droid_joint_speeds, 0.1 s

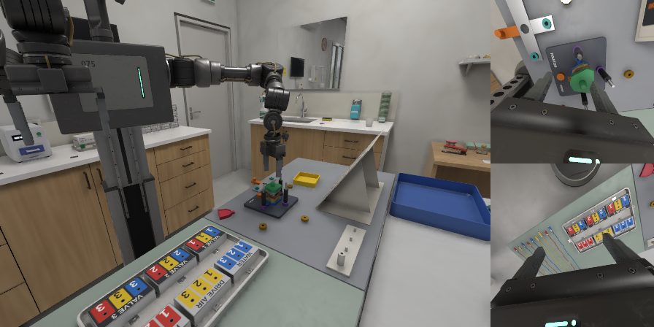R joints 140 12 -134 117 -43 31 -172, 460 -141 387, 0 0 -100, 0 100 0, 110. L joints 87 71 -111 114 -69 -10 35, 382 469 129, 0 0 -100, 99 -11 0, 72. Torso joints 882. Camera 1003 -117 465, -76 55 -33, 60 80 -3

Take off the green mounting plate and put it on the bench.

[0.01, 0.01, 0.00, -0.01, 0.00, 0.01, -0.01, 0.00, 0.06, -0.20, 0.02, -0.06, -0.06, 0.07, 1.10, 0.34, -0.005]
